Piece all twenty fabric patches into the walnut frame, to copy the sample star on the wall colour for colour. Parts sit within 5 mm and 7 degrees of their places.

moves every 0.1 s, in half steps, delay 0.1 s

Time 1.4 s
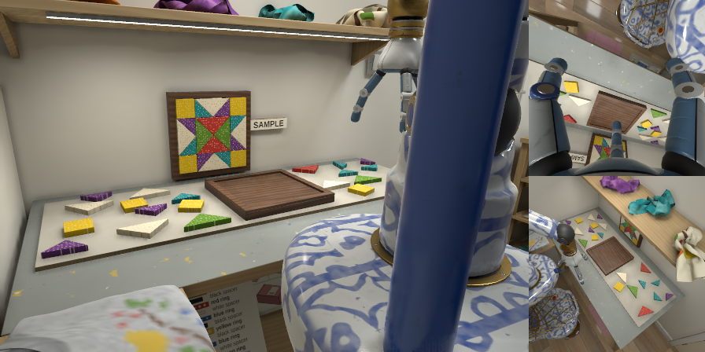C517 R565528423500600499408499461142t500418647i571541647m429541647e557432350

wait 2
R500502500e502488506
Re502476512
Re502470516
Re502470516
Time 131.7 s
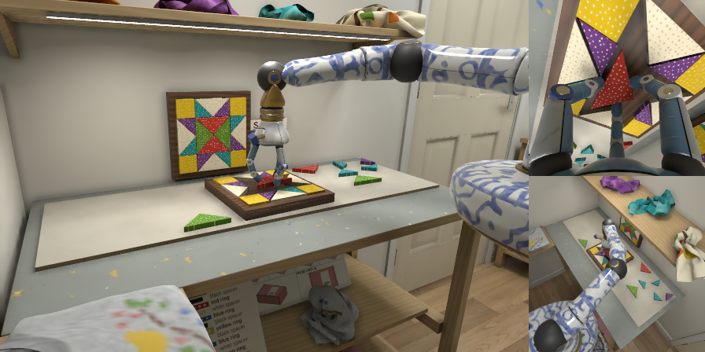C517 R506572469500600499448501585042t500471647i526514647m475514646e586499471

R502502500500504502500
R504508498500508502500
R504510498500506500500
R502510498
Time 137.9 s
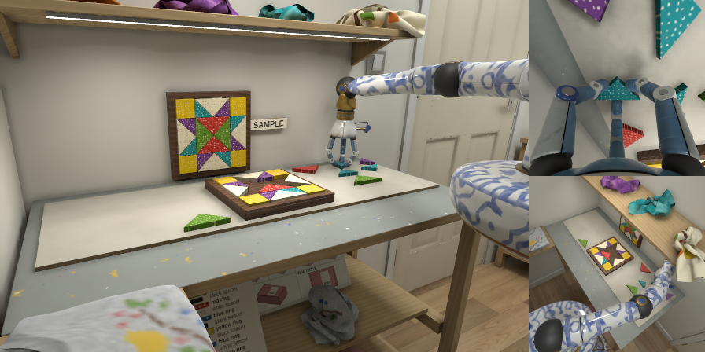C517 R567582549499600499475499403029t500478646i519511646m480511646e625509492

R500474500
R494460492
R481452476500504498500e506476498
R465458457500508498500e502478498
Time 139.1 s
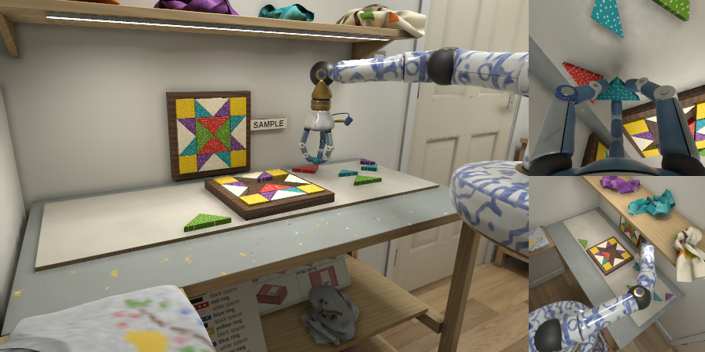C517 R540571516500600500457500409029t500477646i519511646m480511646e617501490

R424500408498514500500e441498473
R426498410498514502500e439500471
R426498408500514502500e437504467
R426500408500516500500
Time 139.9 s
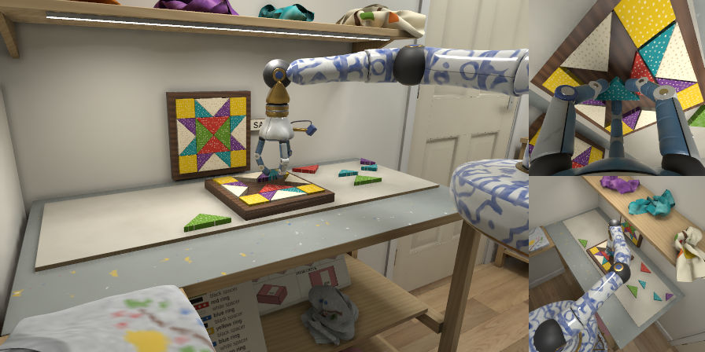C517 R507571476501600500438500421030t500477646i520511646m480511646e588501473

R442502427500512502500
R459504449500508502500
R475506469
R488506486500502500500
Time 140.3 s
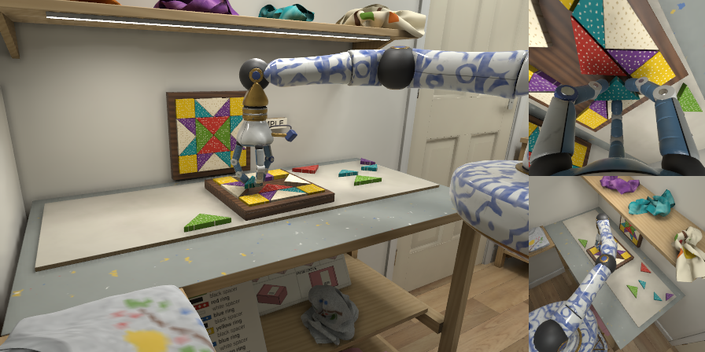C517 R495571460500600500431500427030t500477646i520511647m480511646e576503460

R496504496
R500502500500500502500
Rt500502499i496499498m502498499
R500498500
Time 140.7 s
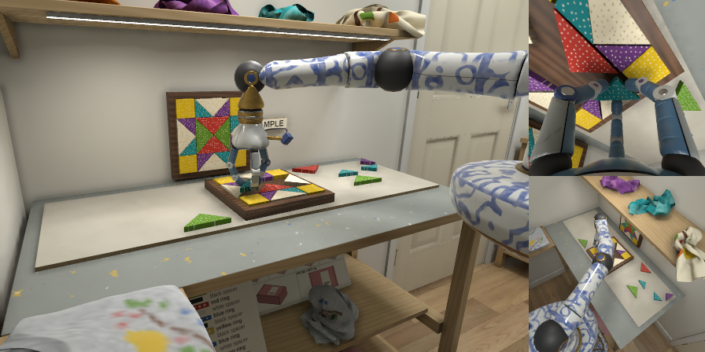C517 R493573458500600500431500428030t500477646i520511647m480511646e574504458

hold
hold
R500502496500504500500
R500504490500506500500
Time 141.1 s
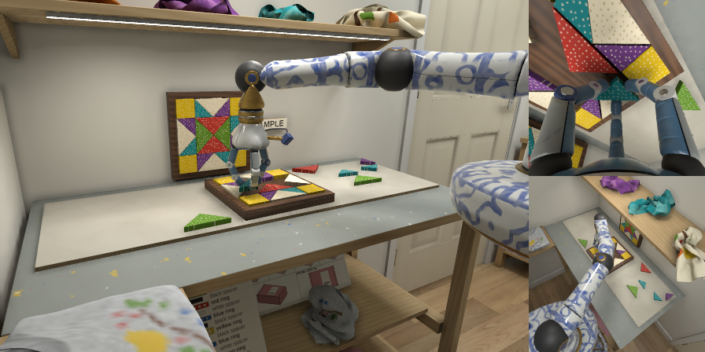C517 R493572458500600500431500428029t500477646i519511646m480511646e574504458

R500506492500504500500i498499499m503499499
R500506498
R500508500
R502508502
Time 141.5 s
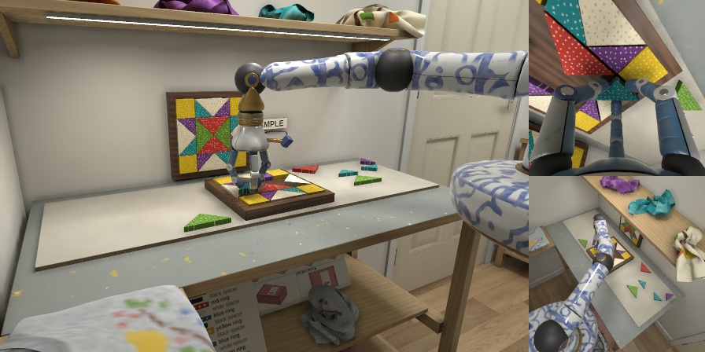C517 R493574457500600500428500430029t500477646i519511646m480511646e574504458

R504506504
R504502504
hold
hold
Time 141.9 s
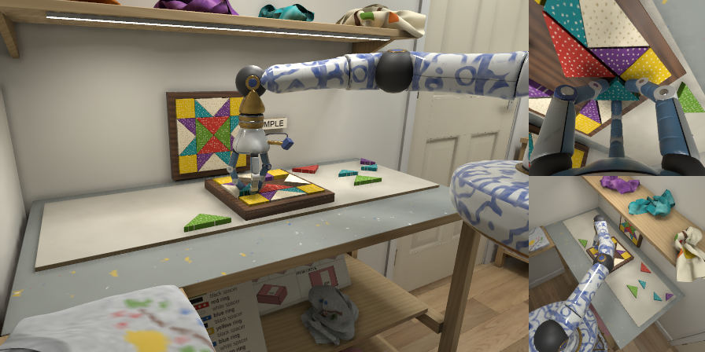C517 R493575457500600500428500430029t500478646i519511646m480511646e575505459

hold
Rt500501500i499500500m501500500
Rt500499500i501500500m499500500
Rt500498500i501501500m499501500
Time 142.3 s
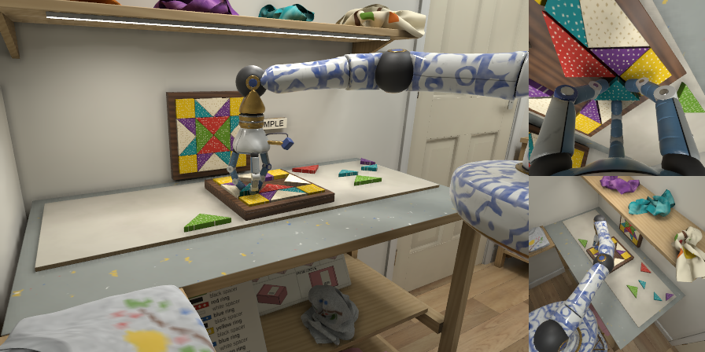C517 R493575457500600500429500430030t500477646i520511646m479511646e575505459

Rt500498500i502501500m498501500
Rt500498500i502501500m498501500
Rt500498500i502501500
Rt500498500i502501500m499501500
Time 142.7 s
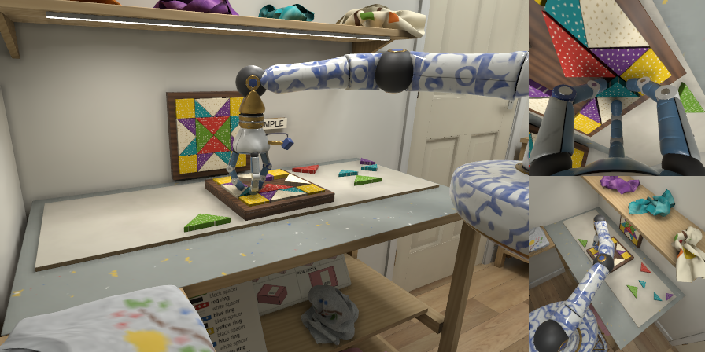C517 R493575457500600500429500430035t500475646i522512646m477512646e575505459

R504498502m499501500
R516490514500502500500
R529482531t500499500e527490537
R545486551500504500500e545494553
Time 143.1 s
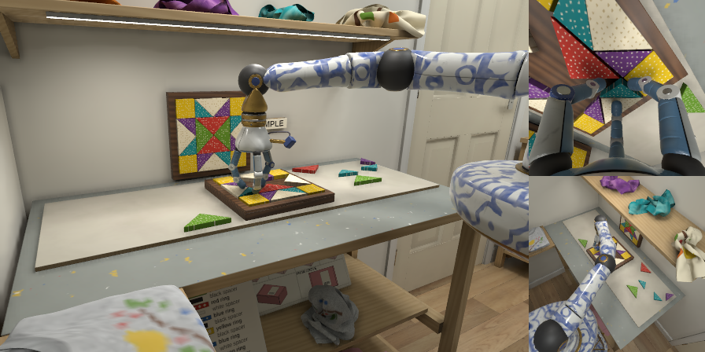C517 R496574459500600500428500431038t500473646i523513646m476513646e576504461

R559494565500506500500e561494563
R572498578500506500500e569492568
R580500584500506498500e577494564
R580500586498506498500
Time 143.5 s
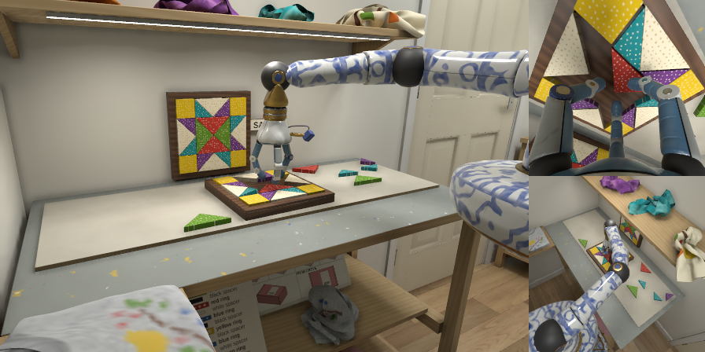C517 R509572474499600500425500434038t500473646i523513646m476513646e589502474

R580500586498506498500
R582500588500506498500e575492542
R582500588500506498500e575496536
R582500588500506500500e575498532
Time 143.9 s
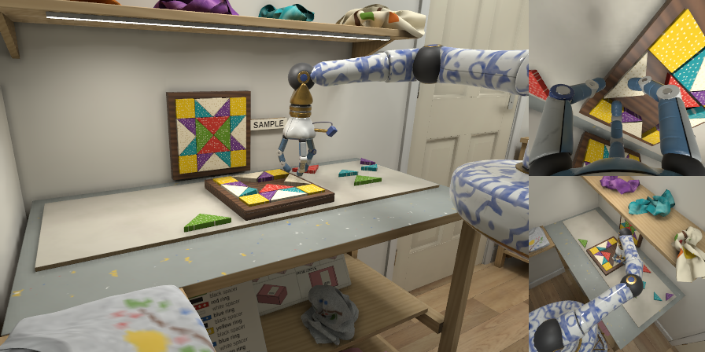C517 R527572493499600500422500437038t500473646i523513646m476513646e606500485

R580498586500506500500e571498526
R580498586500506498500e562504521
R580500586500508498500
R582502586500508498500
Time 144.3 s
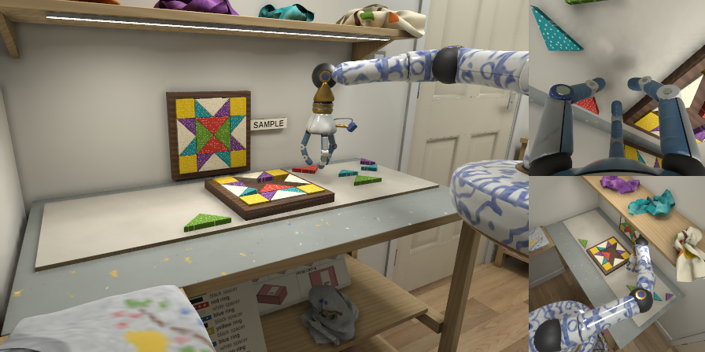C517 R544572512499600500419499441038t500473646i523513646m476513646e622500491

R582500588500506498500e550504509
R582498588500506500500e548504507
R580498586500506500500e540504505
R582498586502506498500e530506505
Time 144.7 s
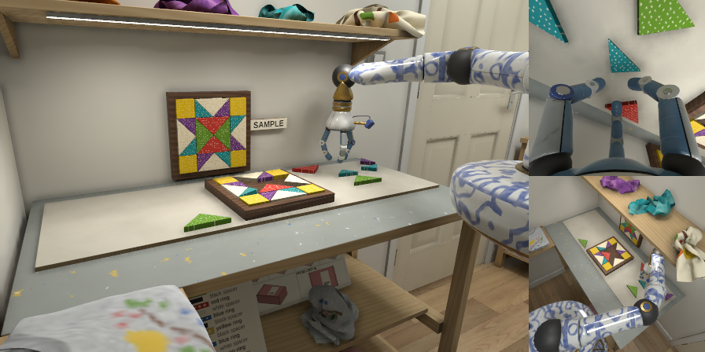C517 R562572532499600499417499445038t500473646i523513646m476513646e633501493

R580500586502506498500e522506502
R580500586500506500500e516510500
R578500584500506500500e502510500
R568502572502506498500e494514500
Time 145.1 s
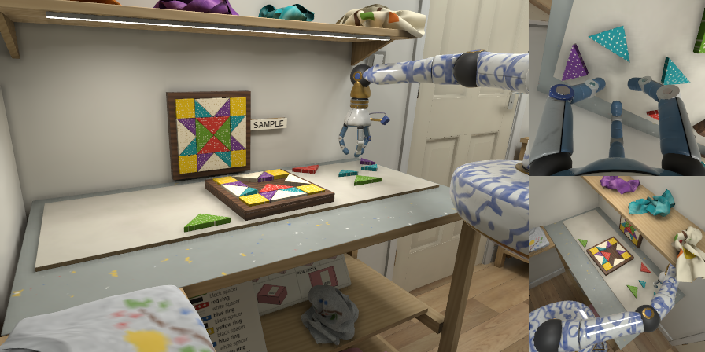C517 R580572550499600499414499448038t500473646i523513646m476513646e638503494

R555502559502506498500
R535506539
R518508520
R504506508
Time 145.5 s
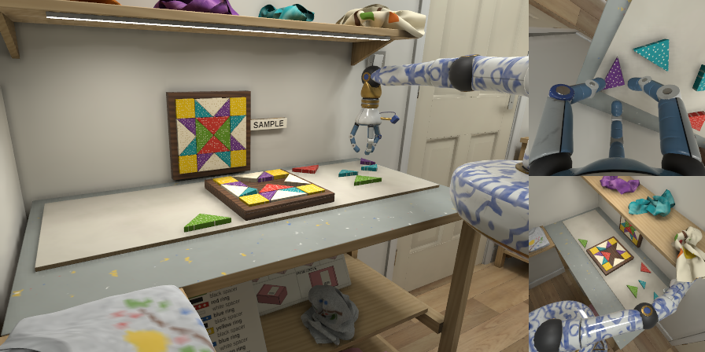C517 R591573562499600499413499451038t500473646i523513646m476513646e635505494

hold
hold
R500500500
hold
hold
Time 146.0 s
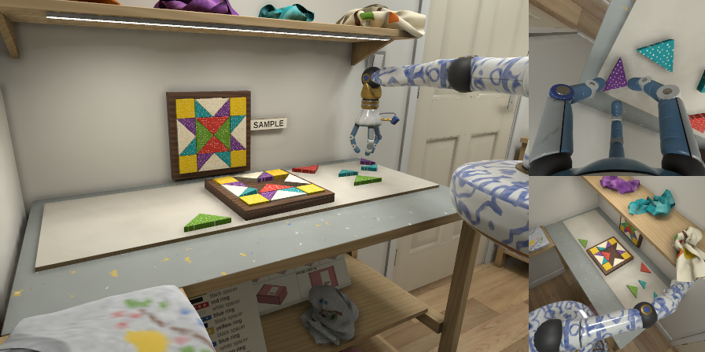C517 R591574562500600499413500451038t500473646i523513646m476513646e634506494

R500520498
R500538498
R500538500
R500528498
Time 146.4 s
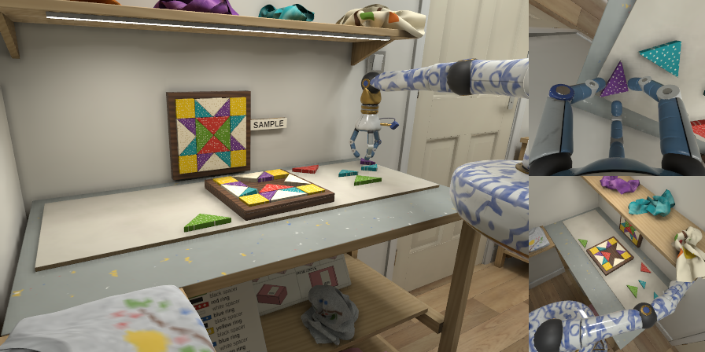C517 R591579562500600499413500451038t500473646i523513646m476513646e634508494

R500514500
hold
hold
hold
Rt500505500i496498500m504498500
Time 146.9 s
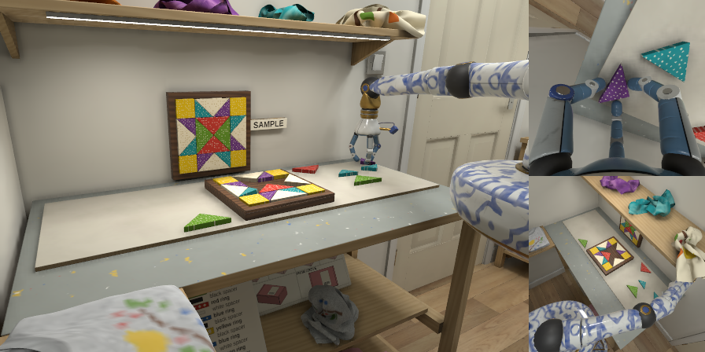C517 R591582562500600500413500451038t500473646i523513646m476513646e634510494

Rt500510500i491495500m509495500
Rt500508500i493496500m507496500
Rt500502499i496498498m504498498
R500490498
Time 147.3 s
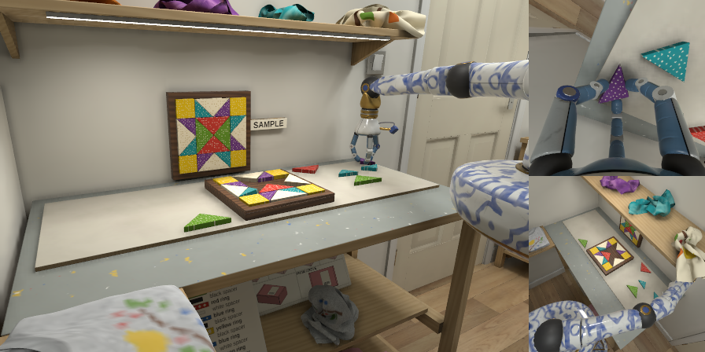C517 R591582562500600500413500451029t500478647i519511647m480511647e634510494

R500474498
R494460492500498500500i498498499
R481454476500492500500
R463458455500488500500e528474501
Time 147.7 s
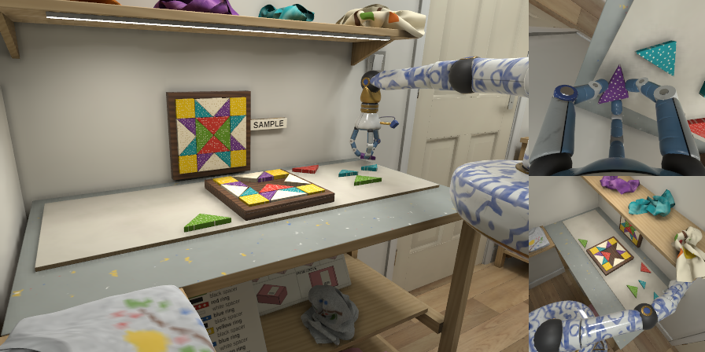C517 R590576561500600500413500450030t500477646i520511646m480511646e635507494

R449474435500484500500
R436486421498478500500
R428496408498474500500
R422500400498474502500i497499499m502499500e494492500
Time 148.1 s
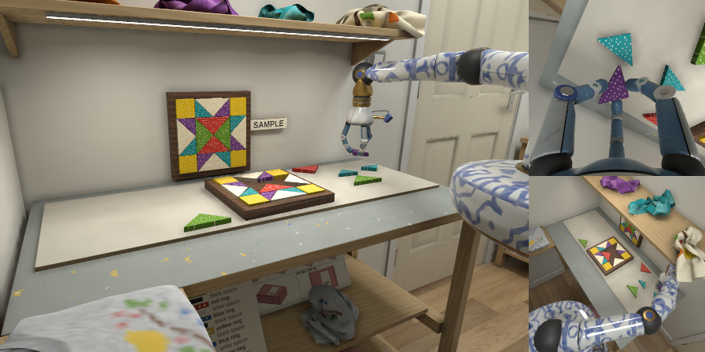C517 R578571546500600500421501438030t500477646i520511646m481511646e641501494

R420500398498474502500e482498500
R420500400498474500500e470498497
R420500400498472500500i497498499m502498499e460500497
R420500400498472502500e454496495
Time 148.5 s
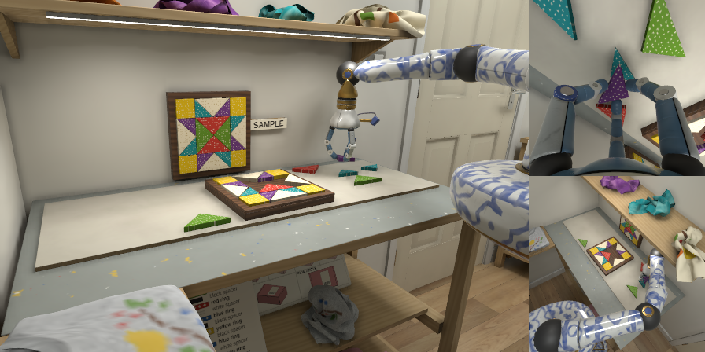C517 R561570524500600501435501424030t500477646i520511646m480511646e637499494

R422502400498474502500e448498493
R422500398498474500500e444500489
R420498400498472500500e434500485
R420500400500474500500e430502480
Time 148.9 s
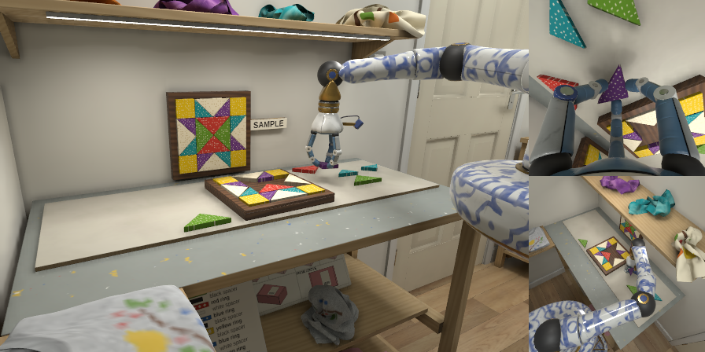C517 R544571502500600500452500412030t500477646i519511646m480511646e626498492

R422500402500474502500e427502476
R430500408498476502500e433504475
R442500423498480500500e439508475
R457502445500486500500e458510481
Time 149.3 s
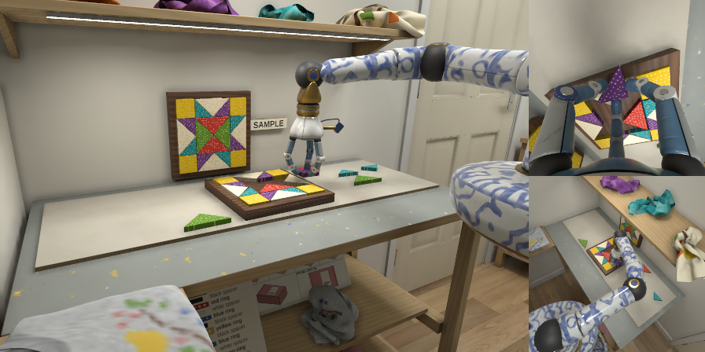C517 R528571481500600500469500405030t500477646i519511646m480511646e610499487

R473506467500490502500e474506487
R488508484
R496504496
hold
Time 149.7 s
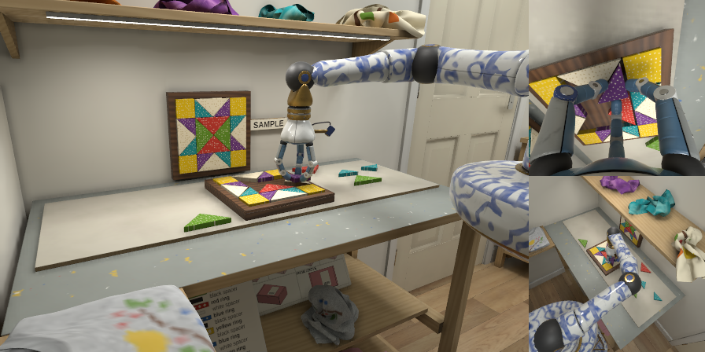C517 R523572475500600500475500403030t500477646i519511646m480511646e603500484

hold
R502500500
hold
hold
R498506498500506500500
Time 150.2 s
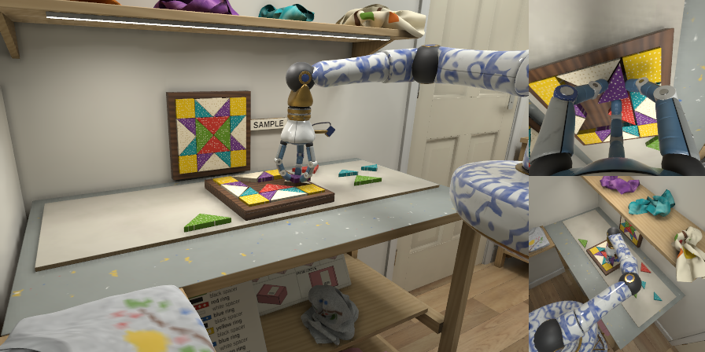C517 R523572475500600500475500403030t500477646i519511646m480511646e603500484

R496510494500510500500
R498510496500508500500
R500510498
R502506500
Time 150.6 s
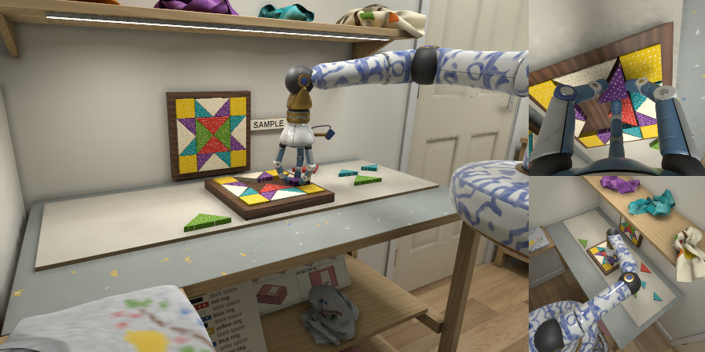C517 R522574474500600500470500405030t500477646i519511646m480511646e603501483

R504502500
Ri498497499m502499499
hold
hold
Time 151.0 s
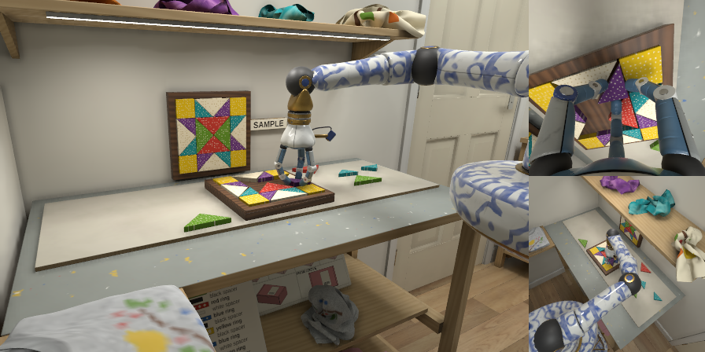C517 R523575474500600500470500405030t500477646i520510646m480511646e603501484

hold
Ri498499499
Rt500501500i499500500m501500500
Rt500499500i501500500m499500500
Rt500498500i501500500m499501500
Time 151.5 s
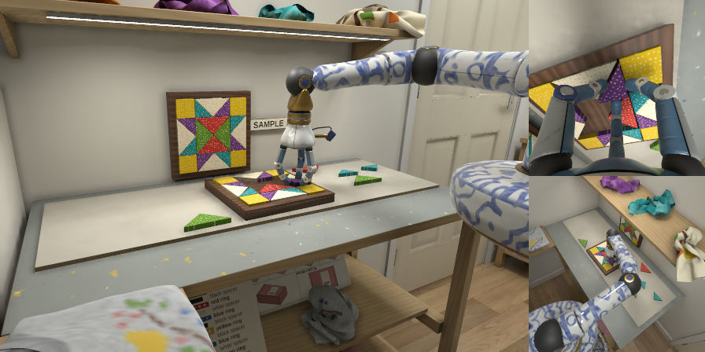C517 R523575474500600500470500405030t500477646i520511646m480511646e603501484

Rt500498500i502501500m498501500
Rt500497500i502501500m497501500
Rt500494500i506504500m494503500
Rt500492500i508506500m492505500
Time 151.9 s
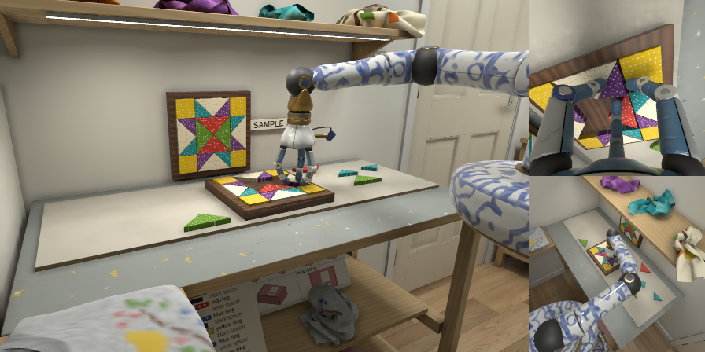C517 R523575474500600500470500405034t500474646i522511646m478512646e603501484

Rt500493500
hold
hold
Ri501501500
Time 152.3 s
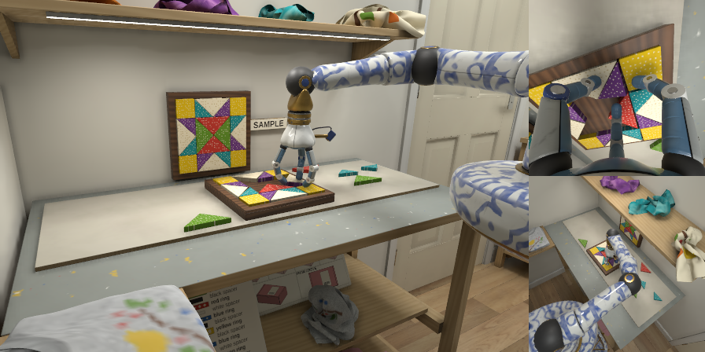C517 R523575474500600500470500405052t500465646i529517646m471516646e603501484

R498498498m499501500
R486490482500504500500
R471482463500508500500
R453486441500512500500e451500469
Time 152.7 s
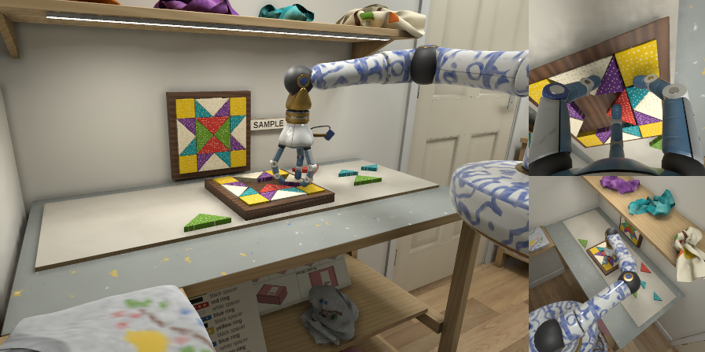C517 R521573471500600500468500405054t500465646i530517646m470517646e602501483

R440494421500514500500e437508457
R428494406500518500500e423504440
R422492400500520500500e420500426
R430498408500516502500e430504428
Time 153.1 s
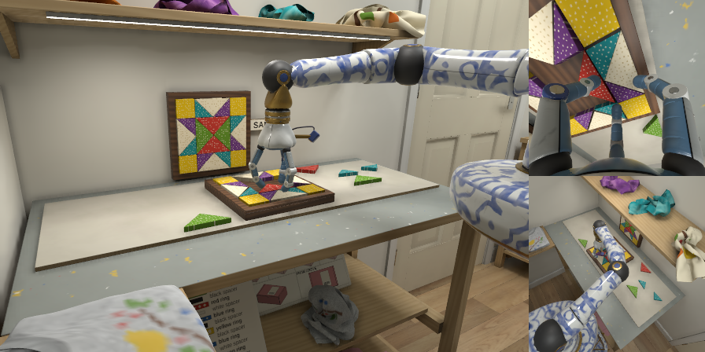C517 R507572454501600500457500410054t500465646i530518646m470517646e588501473

R446504429500512502500e449510441
R471504461500508502500
R490502488
R500500500
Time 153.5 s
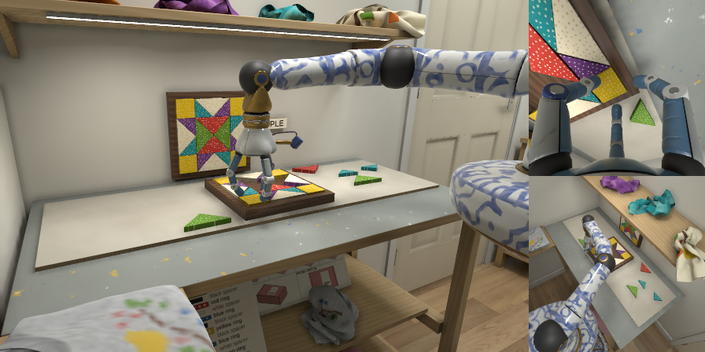C517 R497572441500600500450500414054t500465646i530518646m470517646e576502460

hold
hold
B500506500
B500516500
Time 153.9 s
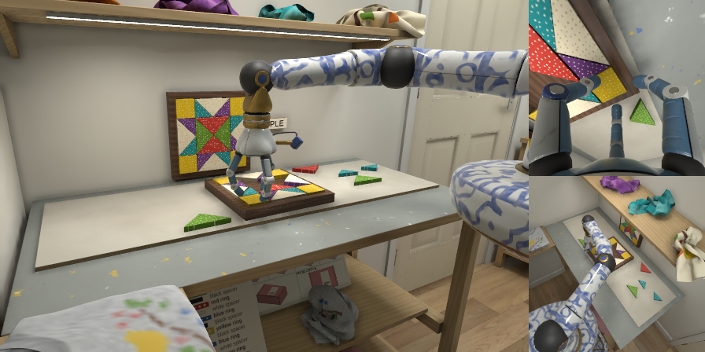C517 R497572441500600499450499414054t500465646i530518646m470517646e576502460

B500526500
B500533500
B500538500
B500541500
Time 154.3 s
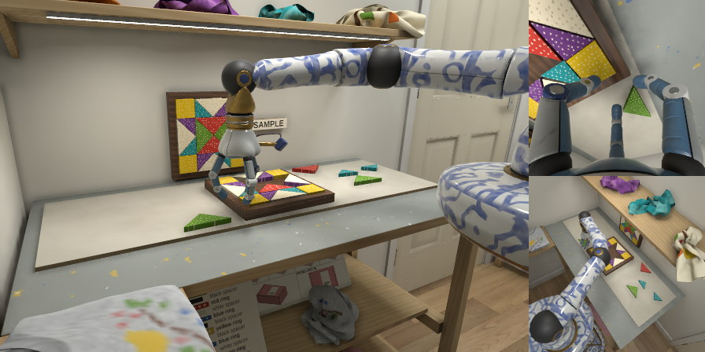C517 R486572435500600499450499414054t500465646i530518646m470517646e567502456

B500540500
B500534500
B500526500
B500517500
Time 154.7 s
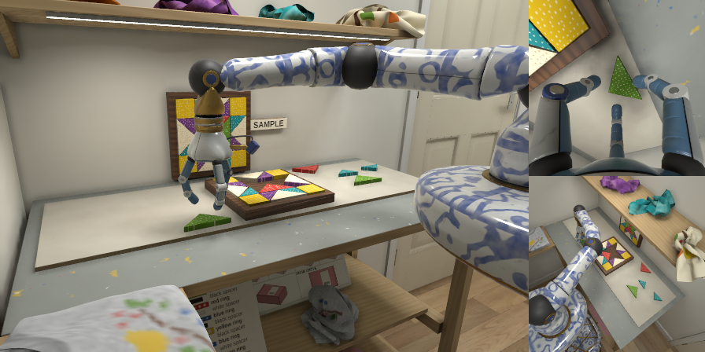C517 R472572427500600500450500414054t500465646i530518646m470517646e552502448

hold
hold
hold
hold
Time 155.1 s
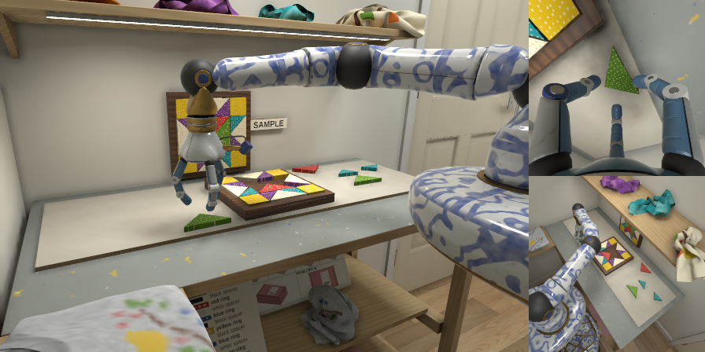C517 R470572426500600499450499414054t500465646i530518646m470517646e549502445

hold
hold
R500526500
R498550500500498500500
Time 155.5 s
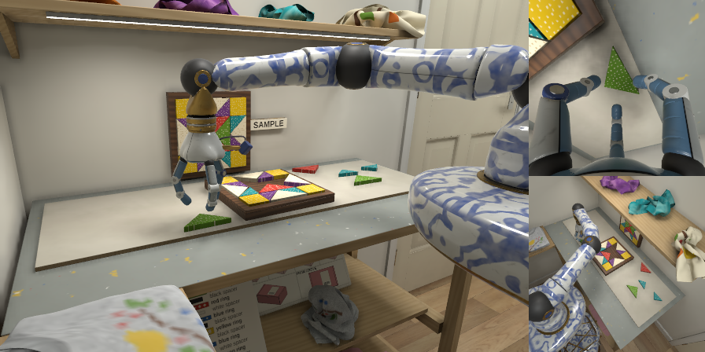C517 R470573426500600499450499414054t500465646i530518646m470517646e549502445

R498548502
R500530500
R500514500
hold
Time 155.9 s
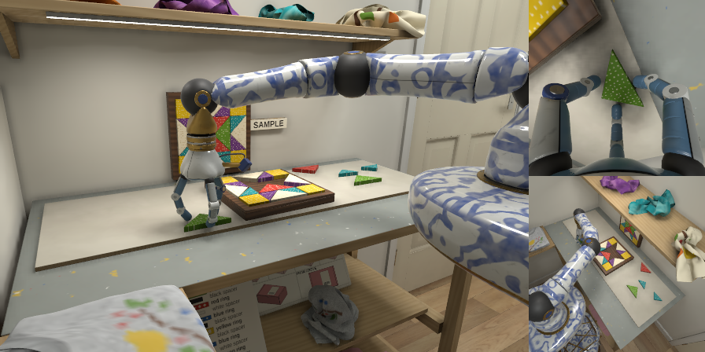C517 R470582426500600499450499413054t500465646i530518646m470517646e548507445

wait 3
Rt500502500i498499500m502499500
Rt500508500i493496500m506496500
Rt500511500i490494500m510495500
Rt500501500i499499500m501500500
Rt500502499i496497499m503498499
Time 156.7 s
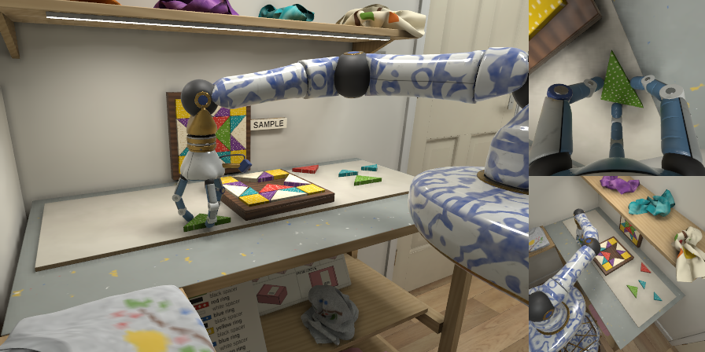C517 R469582426500600499450499413043t500471647i526515647m474515646e548507445

hold
R500498500t500505499i494496498m506497499
R500482500
R502466502500502500500m505498499
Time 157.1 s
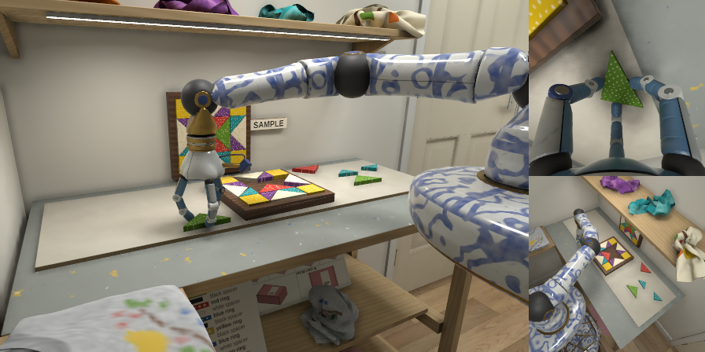C517 R469581426500600499450499413042t500471646i525515647m475514646e548507445

R508456512500510500500e510480512
R515454526500524500500e520478522
R523466541500538500500e525484531
R531482553500550500500
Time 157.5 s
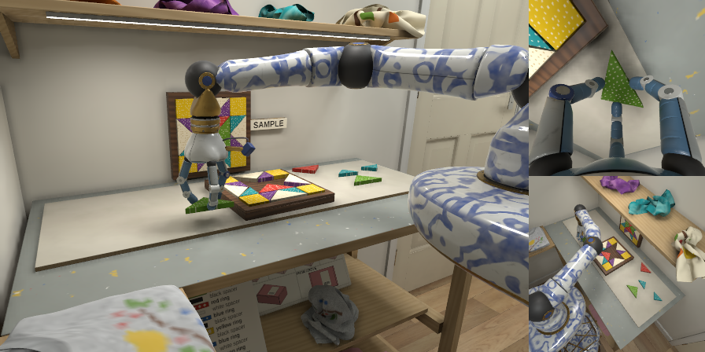C517 R472572430499600500440499420042t500472647i525515647m475514647e550502448

R535492563500560500500
R538496571498566500500
R540500573498568498500e543498539
R540500573500568498500e541498535
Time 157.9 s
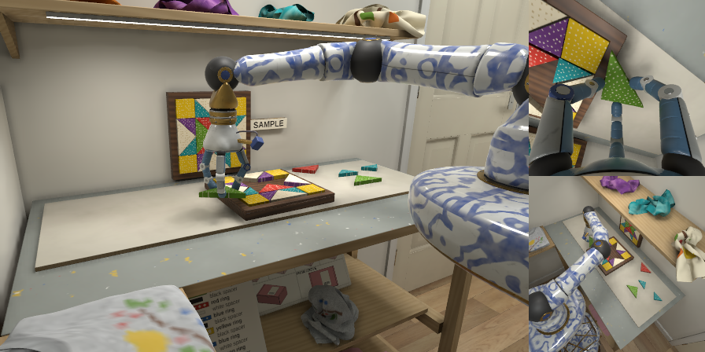C517 R479571444499600499410499456042t500472647i525515647m475514647e559499456

R540500571500568500500e541492533
R540500571500568500500e543494531
R540498573500568500500e541498529
R540500571500566498500
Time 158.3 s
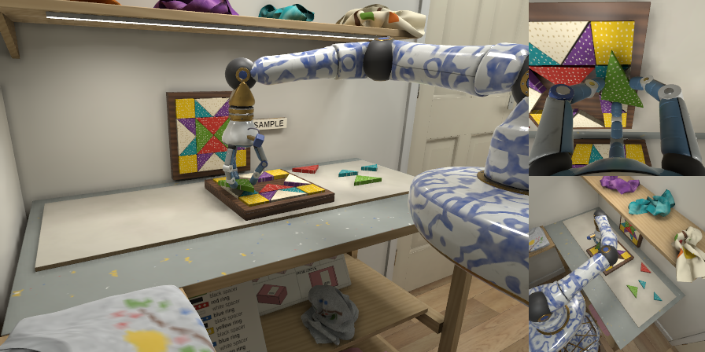C517 R488571460499600500400499506042t500472647i525515647m475514647e568498464

R535500561500558498500
R527502549500546500500
R517504532500530500500
R512506518500516500500
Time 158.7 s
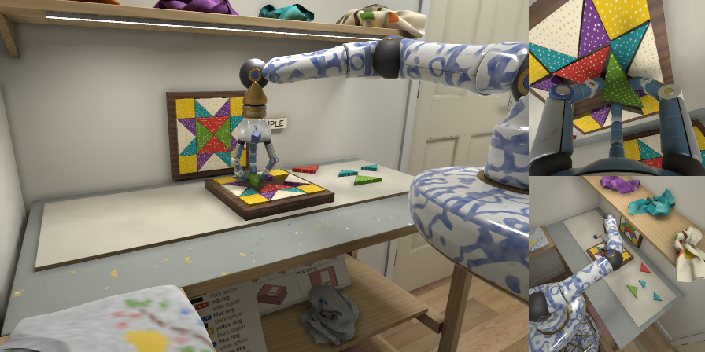C517 R495571472500600499410500544042t500472647i525515647m475514647e575497468

R504506506500506500500
R502504502
hold
hold
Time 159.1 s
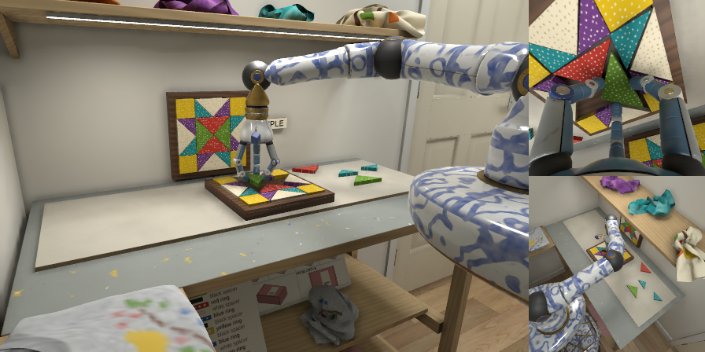C517 R496572474500600499413500549042t500472647i525515647m475514647e576497469

hold
R502504500
R504510500
R502512500
R500510498
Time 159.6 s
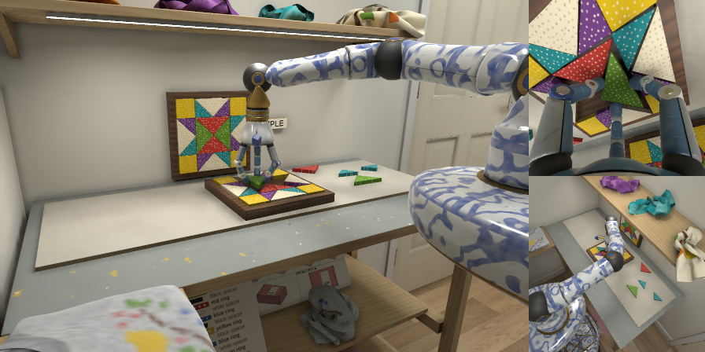C517 R496574474500600499412500548042t500472647i525515647m475514647e577498469

R494506494e496508498
R492502490e496510498
R498500486
R506500484
